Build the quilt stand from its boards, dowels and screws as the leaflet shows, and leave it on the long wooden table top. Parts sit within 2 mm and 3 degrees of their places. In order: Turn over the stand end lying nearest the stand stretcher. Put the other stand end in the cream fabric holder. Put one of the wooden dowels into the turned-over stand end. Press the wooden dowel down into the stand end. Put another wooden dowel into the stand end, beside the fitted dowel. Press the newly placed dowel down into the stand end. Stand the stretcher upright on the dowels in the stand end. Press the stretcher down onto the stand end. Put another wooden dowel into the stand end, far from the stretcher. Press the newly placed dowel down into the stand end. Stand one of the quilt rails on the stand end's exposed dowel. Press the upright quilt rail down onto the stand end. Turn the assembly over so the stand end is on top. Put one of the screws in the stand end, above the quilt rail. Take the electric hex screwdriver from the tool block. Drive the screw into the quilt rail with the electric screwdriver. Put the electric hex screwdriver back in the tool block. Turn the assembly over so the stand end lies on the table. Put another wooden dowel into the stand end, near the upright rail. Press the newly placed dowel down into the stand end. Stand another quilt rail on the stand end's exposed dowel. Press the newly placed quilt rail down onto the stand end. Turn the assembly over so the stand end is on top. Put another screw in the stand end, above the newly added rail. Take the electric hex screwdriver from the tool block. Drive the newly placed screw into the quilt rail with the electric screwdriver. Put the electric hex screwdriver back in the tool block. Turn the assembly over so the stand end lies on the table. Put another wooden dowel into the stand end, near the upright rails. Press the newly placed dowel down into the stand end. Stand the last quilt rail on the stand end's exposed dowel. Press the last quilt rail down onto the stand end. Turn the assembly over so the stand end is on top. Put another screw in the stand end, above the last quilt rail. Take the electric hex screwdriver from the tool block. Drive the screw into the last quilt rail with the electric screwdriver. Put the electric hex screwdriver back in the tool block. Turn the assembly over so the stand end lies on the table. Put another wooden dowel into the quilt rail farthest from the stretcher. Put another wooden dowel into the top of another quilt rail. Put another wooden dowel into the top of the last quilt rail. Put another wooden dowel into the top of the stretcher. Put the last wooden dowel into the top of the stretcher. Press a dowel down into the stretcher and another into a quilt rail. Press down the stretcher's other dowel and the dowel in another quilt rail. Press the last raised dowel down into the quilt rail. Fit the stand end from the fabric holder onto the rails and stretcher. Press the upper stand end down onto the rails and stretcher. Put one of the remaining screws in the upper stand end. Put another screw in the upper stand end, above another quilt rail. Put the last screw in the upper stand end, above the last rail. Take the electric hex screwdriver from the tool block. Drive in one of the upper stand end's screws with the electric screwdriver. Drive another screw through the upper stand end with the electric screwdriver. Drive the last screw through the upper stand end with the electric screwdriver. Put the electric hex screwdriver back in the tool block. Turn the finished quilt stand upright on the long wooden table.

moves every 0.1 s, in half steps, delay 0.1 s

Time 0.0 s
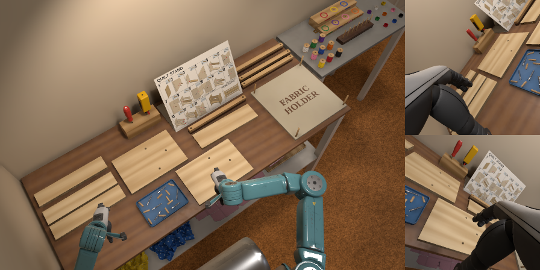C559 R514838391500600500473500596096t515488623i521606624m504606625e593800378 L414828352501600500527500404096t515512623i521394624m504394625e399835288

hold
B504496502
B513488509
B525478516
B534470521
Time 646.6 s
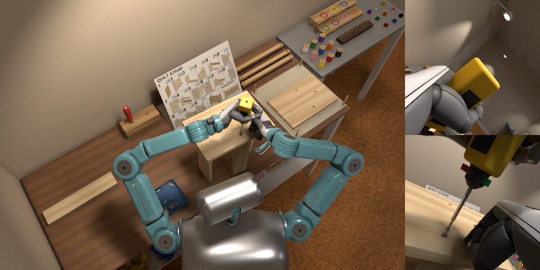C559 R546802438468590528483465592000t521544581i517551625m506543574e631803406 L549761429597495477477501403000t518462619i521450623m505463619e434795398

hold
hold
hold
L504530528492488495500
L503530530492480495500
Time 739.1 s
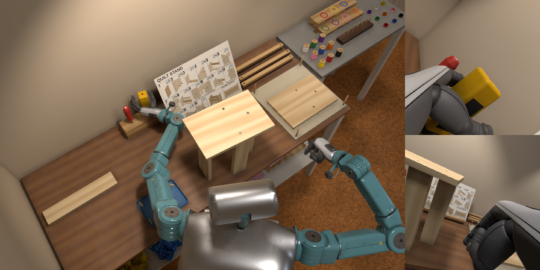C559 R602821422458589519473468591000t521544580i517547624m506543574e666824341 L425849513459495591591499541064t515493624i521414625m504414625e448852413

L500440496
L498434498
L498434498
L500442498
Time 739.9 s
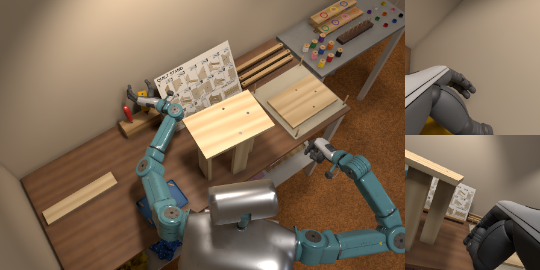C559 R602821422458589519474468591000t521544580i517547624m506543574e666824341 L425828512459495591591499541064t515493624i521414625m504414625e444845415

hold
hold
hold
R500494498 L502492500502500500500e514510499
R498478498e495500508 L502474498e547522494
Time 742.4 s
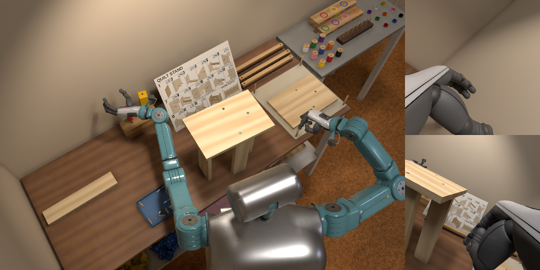C559 R595812451454589505446468578000t521544580i517547624m506543574e677821397 L399818482433494574574498568064t515493624i521414625m504414625e471845401

R500500502 B523452578
B523452577
B522454575
B521456570
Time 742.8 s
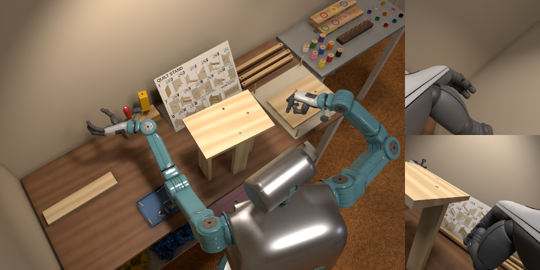C559 R584812471454589494430468563000t521544580i517547624m506543574e676821437 L386818455417494556556498583064t515493624i521414625m504414625e475845392

B519460564
B516465557
B513470549
B510476538
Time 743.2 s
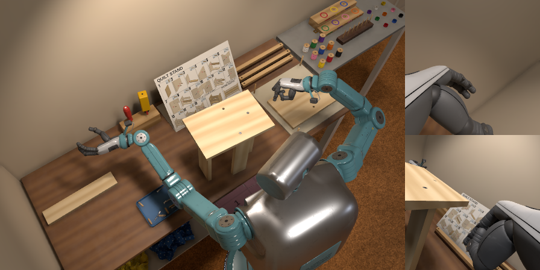C559 R571812484456589485419468549000t521544580i517547624m506543574e669821467 L380818430408494539539498592064t515493624i521414625m504414625e480845387

B507482527
B504490516
hold
hold
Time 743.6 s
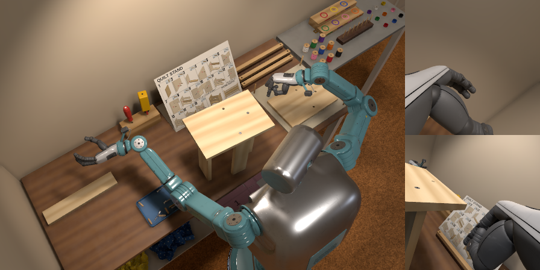C559 R568812487457589484417468545000t521544580i517547624m506543574e666821476 L380818425406494535535498594064t515493624i521414625m504414625e481845386

hold
hold
hold
hold
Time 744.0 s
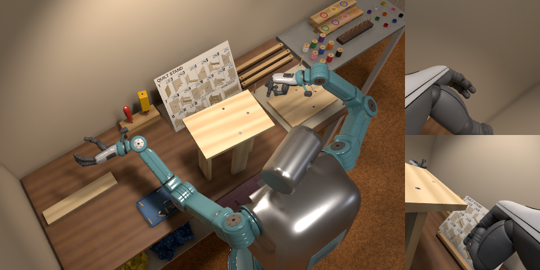C559 R568812486457589484417468546000t521544580i517547624m506543574e666821475 L380818425407494535535498594064t515493624i521414625m504414625e481845386

hold
Rt500500504i499505502m500500502
Rt499496522i499521504m499502515
Rt497476540i500541503m499514536
Rt495452538i503549499m498545546
Rt496449520i503536497m499559533
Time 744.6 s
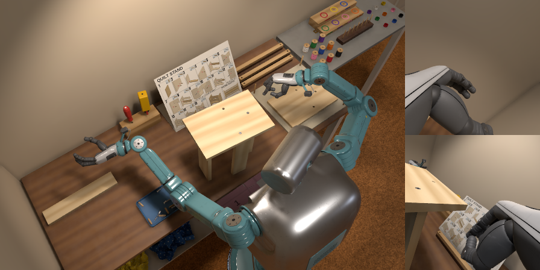C559 R568812487457589484417468546052t517512625i518589628m504570620e666821475 L380818425407494535535498594064t515493624i521414625m504414625e481845386

Rt498469504m499548514
Rt499486498i503512497m500521502
Rt499494498i502510497m500508499
hold
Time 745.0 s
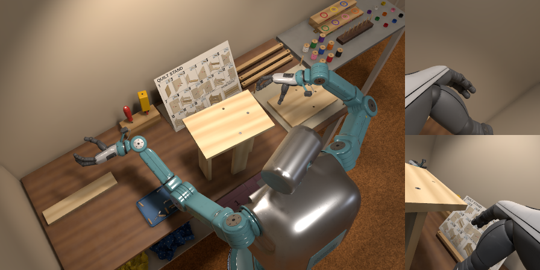C559 R568812487457589484417468546096t515490624i521602625m504604626e666821475 L380818425407494535535498594064t515493624i521414625m504414625e481845386

hold
Rm500501500
Rt500499500
hold
R500500504500502500500t500510502i500498500m500497500 L500496500t500503500i500497500m500496500
R502502520498508502500t500516502i500493500m500491500 L504480502501502506500t500509500i500491500m500491500
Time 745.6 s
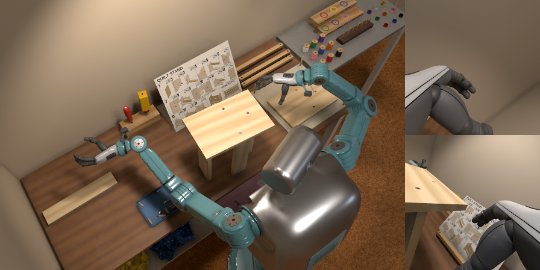C559 R568812487457589484417468546096t515488623i521603625m504607625e666821475 L380818425407494535535498594064t515493625i521413625m504414625e481845386

R504504543496516504500t500516501i500490500m500488500 L508460505501504514500t500514500i500486500m500486500
R504504569494526505500t500512500m500488500 L509436507502506524500t500516499i500485499m500484500
R506504589494536505500t500511500i500491499m500488500 L513418507501508530500t500511498i500490498
R512504599494540505500t500513500i500489500m500488500 L519406512501510534500
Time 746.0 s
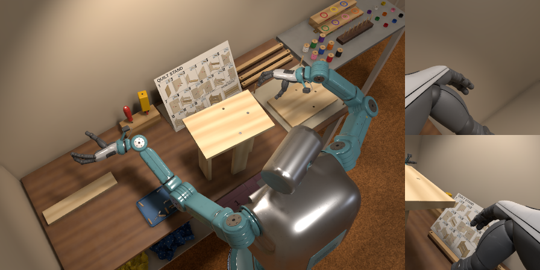C559 R569812497452587487425468558071t515506624i521592626m504593625e667822475 L381807426409482538538502592096t515509624i521397625m504397626e480844385

R517504606495542508500t500508500i500488500m500488500 L525400512501512538500
R525506607495544508500t500505500i500488500m500488500 L533398515501514540500
R529508605497542508500t500502500i500495500m500490500 L537402517501514540500e477486484
R528506599503536508500t500502500i500495500m500495500 L544406520499516540500e477484482
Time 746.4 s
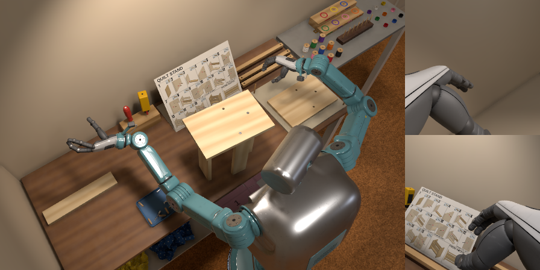C559 R573813520446584499448468579046t515516624i521577625m504578625e666823475 L388785430421459545544513589096t515512623i521398626m504394625e476841383

R518504592511528507500t500503500m500497500 L550410524497518540500e479486482
R498496572527514508500t500499500i501499500m500500501 L560416527494520542500e480488480
R477490554543500508500t501509499i500494499m500496500 L564424530492522542500
R465486537552490504500t500502500i500499500m500499500 L570430532490524541500
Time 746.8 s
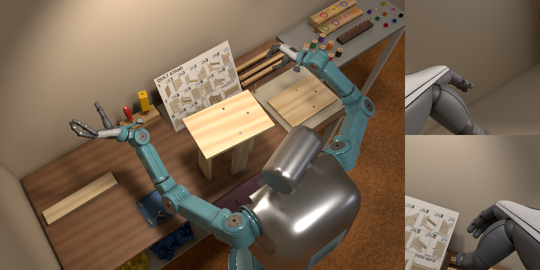C559 R575813538442579518463454581041t515518625i521574625m504574626e663826476 L400766435443440556549529582096t515512623i521399626m504394625e472838379

R464484527554488503500t500508499i500494499m500497499 L575438537487526539500
R462484519554486503500t500498500i500502500m500501500 L581454541483528539500
R463486513554484503500t500498500 L585466543481530538500
R463488505554484503500 L587482544477532538500
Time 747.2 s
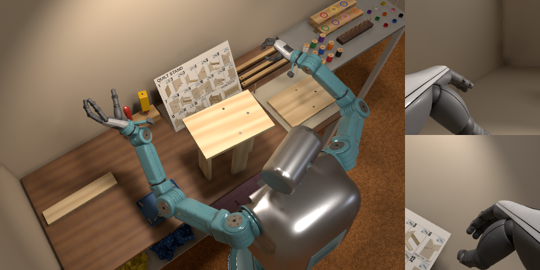C559 R567809544437567540457427554034t515523624i521571625m504572625e660830476 L417754444473434570553551568096t515512623i521399626m504394625e468836374

R466490497554484503500 L586498546471532536500
R465492487552484500500 L582520545467532531500e470478449
R465494481550484500500 L577536543464530527500
R470494479544484500500 L559546533466526521500
